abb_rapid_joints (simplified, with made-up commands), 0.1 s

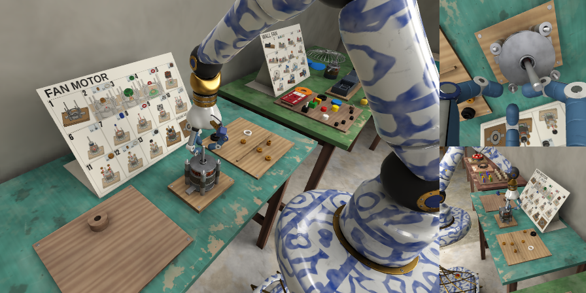R joints -38 33 -30 106 22 47 -54, 496 113 102, 0 0 -100, 64 77 0, 28, tips 0 -22 132, 19 11 132, -19 11 132. Torso joints 511. Base. Camera 65 449 542, 58 -54 -62, -63 -77 8
MoveAbsJ [-38.1,32.8,-30.3,106.1,22.0,46.9,-54.0], v10, fine, tool0;
g_MoveTo 27.9;
Set_thumb [0.0,-22.5,132.1];
Set_index [18.7,10.9,132.2];
Set_middle [-19.0,10.7,132.4];
Set_torso [511.4];
Set_base [0.0,0.0,0.0];

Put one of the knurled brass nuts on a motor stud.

MoveAbsJ [-40.1,30.0,-33.3,105.4,20.8,50.7,-53.0], v200, fine, tool0;
g_MoveTo 32.0;
Set_thumb [0.0,-24.1,132.0];
Set_index [21.4,12.0,132.3];
Set_middle [-20.8,11.9,132.4];
Set_base [-0.1,0.0,0.0];
